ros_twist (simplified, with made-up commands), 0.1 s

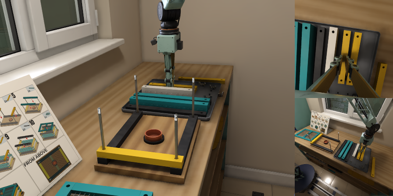R 918 -434 47, 0 0 -100, 49 -87 0, 12. Base. Camera -1 492 492, 71 -60 -37, -66 -75 -5

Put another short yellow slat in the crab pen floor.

twist: {linear: {x: -0.008, y: -0.001, z: 0.040}, angular: {x: 0.00, y: 0.00, z: 0.00}}
gripper: {position: 0.012}
cmd_vel: {linear: {x: 0.000, y: 0.000}, angular: {z: 0.00}}
